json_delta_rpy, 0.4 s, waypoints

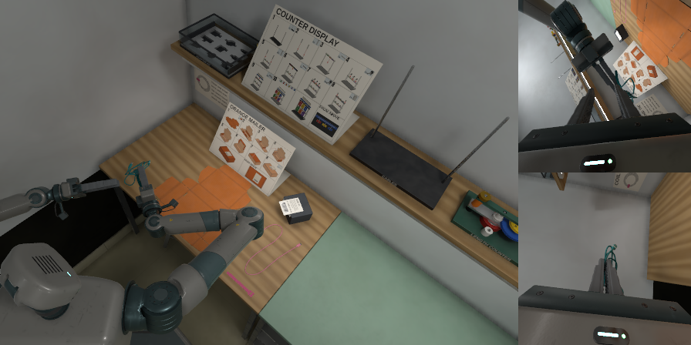R 631 -56 1142, 93 37 -1, -1 0 -100, 5. L 554 25 1162, 30 -96 -1, 44 14 -89, 49. Base. Camera -154 -392 2308, 57 -10 -82, -1 -99 11

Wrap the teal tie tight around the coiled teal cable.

{"right": {"position": {"x": 0.0, "y": -2.0, "z": 0.0}, "rotation": {"roll": 0.1, "pitch": -0.1, "yaw": -0.2}, "grip": 0.00}, "left": {"position": {"x": -10.2, "y": -19.9, "z": -30.0}, "rotation": {"roll": -3.0, "pitch": 2.6, "yaw": 13.4}, "grip": 0.33}, "base": {"forward": 0.0, "left": 0.1, "turn_left": 0.0}}
